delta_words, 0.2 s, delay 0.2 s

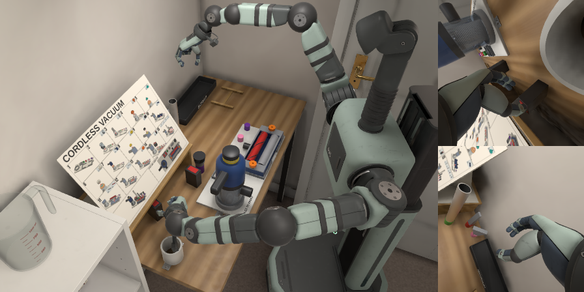R -114 773 1194, 1 100 1, -100 1 -2, 40, tips 12 13 104, 20 66 105, 5 65 105, -8 34 55. L -177 1008 710, -72 54 45, -64 -26 -72, 44, tips 13 -11 105, 20 -67 106, 5 -68 105, -9 -34 55. Base. Camera 1092, 0 71 70, 100 0 0

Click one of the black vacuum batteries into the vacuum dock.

R right 0 close 1t499499500i500500500m501501500r500500500 L left 1 near 2 close 1t500500500i500500500m500500500r500500500 B500500500
